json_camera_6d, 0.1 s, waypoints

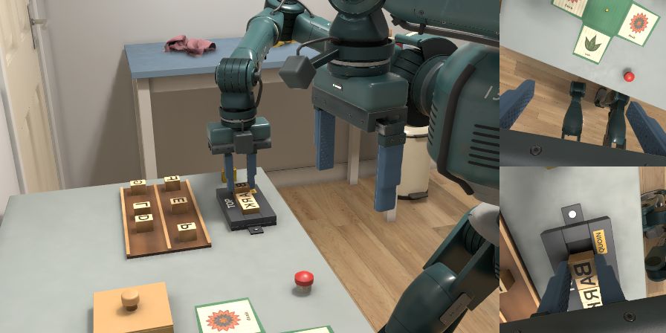R -17 32 1102, 3 92 39, 97 -12 21, 29. L 114 12 643, 2 92 39, -40 -35 85, 110. Base. Camera 502, -2 -92 -39
{"right": {"position": [-0.017, 0.032, 1.102], "rotation": [-0.240, -0.373, 0.896, 0.970, -0.120, 0.210], "gripper": 0.029}, "left": {"position": [0.114, 0.012, 0.643], "rotation": [-0.917, 0.172, -0.361, -0.399, -0.348, 0.848], "gripper": 0.110}, "base": [0.000, 0.000, 0.000]}

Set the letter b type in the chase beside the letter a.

{"right": {"position": [-0.016, 0.040, 1.104], "rotation": [-0.248, -0.372, 0.894, 0.968, -0.120, 0.218], "gripper": 0.017}, "left": {"position": [0.114, 0.012, 0.644], "rotation": [-0.917, 0.172, -0.361, -0.399, -0.348, 0.848], "gripper": 0.110}, "base": [0.000, 0.000, 0.000]}
